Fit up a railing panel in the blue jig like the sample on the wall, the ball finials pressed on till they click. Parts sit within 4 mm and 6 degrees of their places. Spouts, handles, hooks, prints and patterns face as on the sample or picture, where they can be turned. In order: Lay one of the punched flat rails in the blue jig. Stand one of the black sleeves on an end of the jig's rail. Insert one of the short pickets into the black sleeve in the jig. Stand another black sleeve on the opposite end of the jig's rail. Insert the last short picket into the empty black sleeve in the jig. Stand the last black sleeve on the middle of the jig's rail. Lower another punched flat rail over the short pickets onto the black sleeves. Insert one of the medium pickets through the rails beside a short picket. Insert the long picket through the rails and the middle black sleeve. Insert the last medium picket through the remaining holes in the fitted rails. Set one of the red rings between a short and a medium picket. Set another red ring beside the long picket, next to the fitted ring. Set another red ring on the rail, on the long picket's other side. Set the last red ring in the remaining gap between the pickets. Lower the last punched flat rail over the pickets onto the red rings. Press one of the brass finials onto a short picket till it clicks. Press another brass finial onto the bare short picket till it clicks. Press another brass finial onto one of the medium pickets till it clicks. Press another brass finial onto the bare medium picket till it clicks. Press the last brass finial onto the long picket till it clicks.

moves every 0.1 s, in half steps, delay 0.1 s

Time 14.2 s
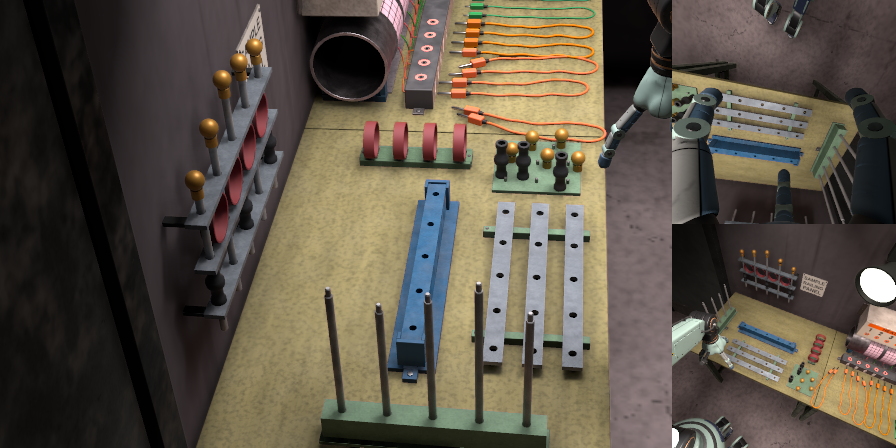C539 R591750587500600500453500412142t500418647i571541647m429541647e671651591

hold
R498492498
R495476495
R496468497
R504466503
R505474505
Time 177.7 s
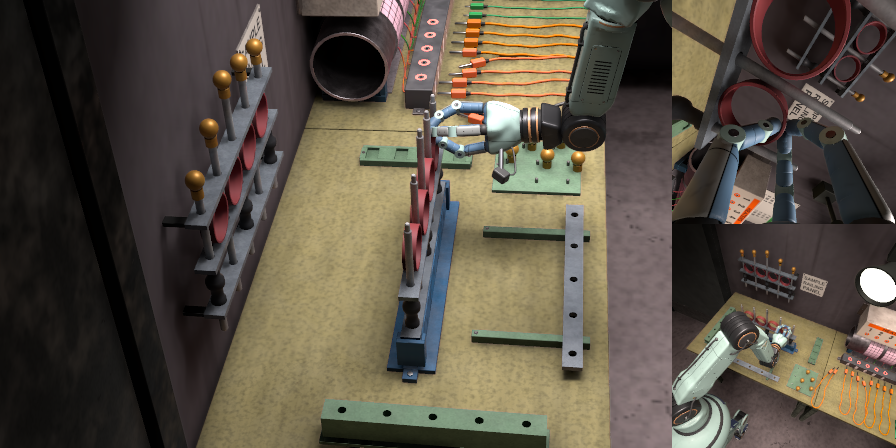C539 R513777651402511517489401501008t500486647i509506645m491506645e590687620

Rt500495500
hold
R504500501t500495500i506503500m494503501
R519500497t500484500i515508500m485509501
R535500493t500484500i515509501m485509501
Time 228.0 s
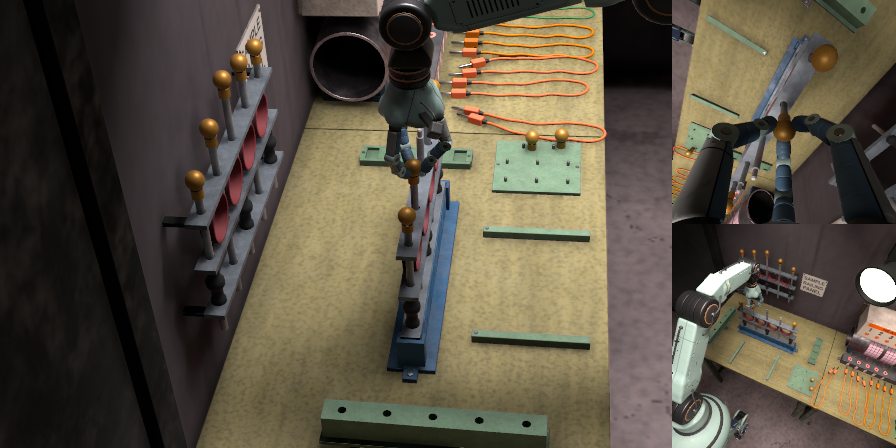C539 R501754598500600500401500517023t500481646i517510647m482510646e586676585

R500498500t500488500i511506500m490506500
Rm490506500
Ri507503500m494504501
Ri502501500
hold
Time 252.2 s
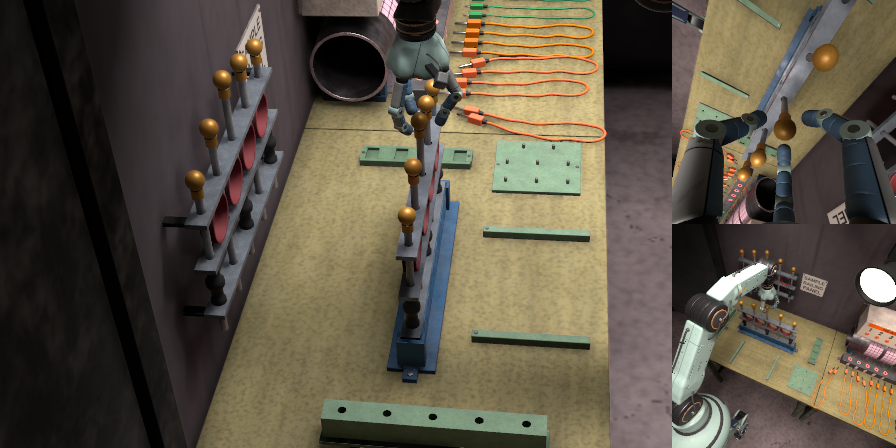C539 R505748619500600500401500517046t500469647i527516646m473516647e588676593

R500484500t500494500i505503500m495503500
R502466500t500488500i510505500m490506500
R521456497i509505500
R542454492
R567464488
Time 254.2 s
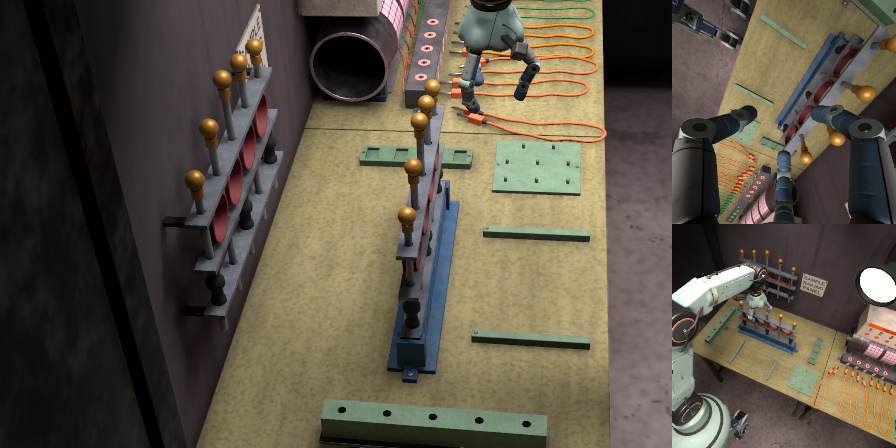C539 R532735614500600500401500517069t500457647i537521646m463521647e613658586

hold
hold
hold
hold
hold
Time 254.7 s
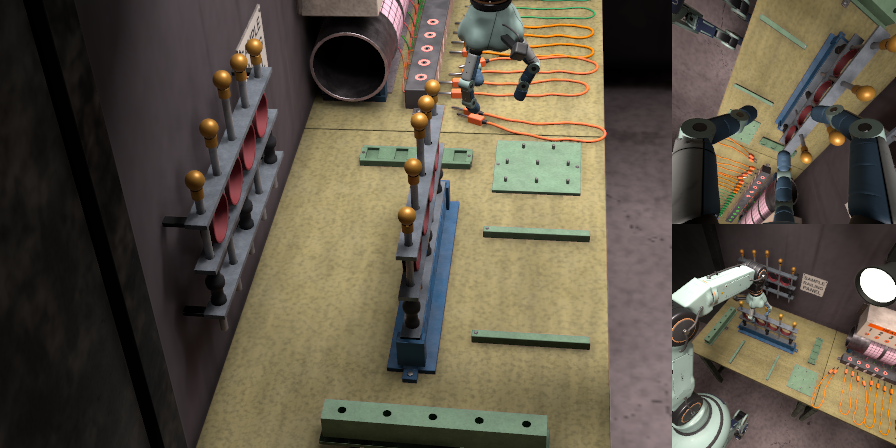C539 R532735614500600500401500517069t500457647i537521646m463521647e613658586

done
